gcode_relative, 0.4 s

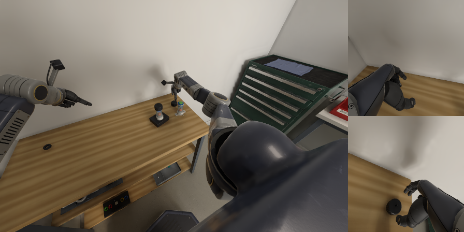R 667 -556 81, -1 1 -100, 86 -51 -1, 63, tips 15 8 124, 24 86 125, 6 86 125, -10 40 66, -22 39 60. L 700 -23 276, 16 -55 -82, -95 -32 3, 37, tips 15 -11 125, 15 -82 125, 7 -43 74, -10 -40 66, -21 -39 59. Base. Head -41 44. Camera 97 -55 604, 54 -47 -70, -65 -76 0

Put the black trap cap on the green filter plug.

T1 G91 G1 X0.5 Y2.0 Z-16.9 A-0.3 B-0.3 C0.1 S63.4
T2 G91 G1 X0.0 Y0.0 Z0.0 A0.0 B0.0 C0.0 S37.1
